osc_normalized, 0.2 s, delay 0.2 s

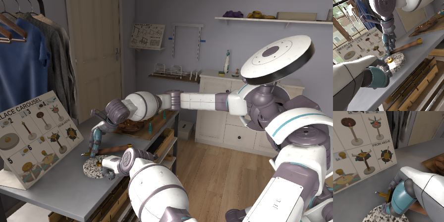R 876 -116 852, 27 41 -87, 46 -85 -26, 25, tips 22 26 153, 22 88 155, 9 55 80. L 743 69 830, 20 -16 -97, -77 59 -26, 0, tips 45 -96 117, 40 -136 150, 7 -49 81. Base. Camera 538 864 1469, 0 -93 -37, -100 -1 4

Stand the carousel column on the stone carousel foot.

[-0.040, -0.016, 0.156, -0.075, -0.022, -0.001, 0.84, 0.000, 0.000, 0.000, 0.000, 0.000, 0.000, 0.000, 0.000, 0.000, 0.000, 0.000, 0.000, 0.000, 0.000, 0.000, 1.00, 0.000, 0.000, 0.000, 0.000, 0.000, 0.000, 0.000, 0.000, 0.000, 0.000, 0.000, 0.000]
